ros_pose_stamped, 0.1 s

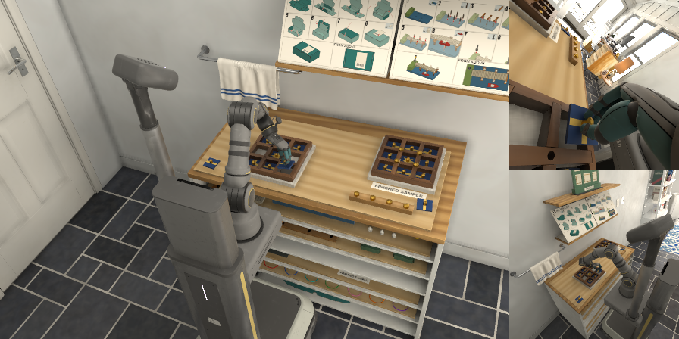R 395 -26 89, -16 -18 -97, -47 -85 23, 7, tips 13 28 104, 18 48 105, 4 47 105. Base. Camera -837 -626 1341, 63 38 -68, 43 -90 -11
pose: {position: {x: 0.3946, y: -0.0259, z: 0.0886}, orientation: {x: 0.961, y: -0.248, z: -0.057, w: 0.107}}
gripper: {position: 0.0070}
thumb: {thumb_x: 0.0127, thumb_y: 0.0278, thumb_z: 0.1038}
index: {index_x: 0.0180, index_y: 0.0479, index_z: 0.1052}
middle: {middle_x: 0.0036, middle_y: 0.0470, middle_z: 0.1055}
base: {forward: 0.0000, left: 0.0000, turn_left: 0.000}

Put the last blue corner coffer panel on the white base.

pose: {position: {x: 0.3938, y: -0.0246, z: 0.0867}, orientation: {x: 0.961, y: -0.250, z: -0.058, w: 0.106}}
gripper: {position: 0.0000}
thumb: {thumb_x: 0.0128, thumb_y: 0.0314, thumb_z: 0.1028}
index: {index_x: 0.0177, index_y: 0.0460, index_z: 0.1046}
middle: {middle_x: 0.0038, middle_y: 0.0461, middle_z: 0.1046}
base: {forward: 0.0000, left: -0.0001, turn_left: 0.000}
